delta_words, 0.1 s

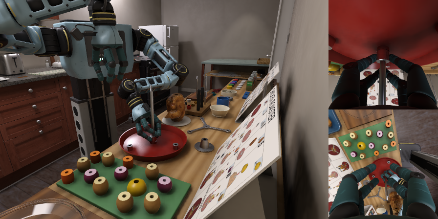R -156 96 553, 0 100 0, -72 0 69, 28, tips 19 -22 131, 19 22 131, -19 18 131, -19 -18 131. L -41 352 678, 52 74 -42, 62 1 78, 19, tips 19 17 129, 19 -18 131, -19 -6 130, -19 3 131. Base. Camera 1197, -1 34 94, 100 2 0

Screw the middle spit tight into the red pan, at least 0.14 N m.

R left 1 tipaway 0 open 1t500500500i500500500m500500500r500500500 L left 2 away 1 cw 5 close 15t500473486i500542471m500538467r500461465 B500500500
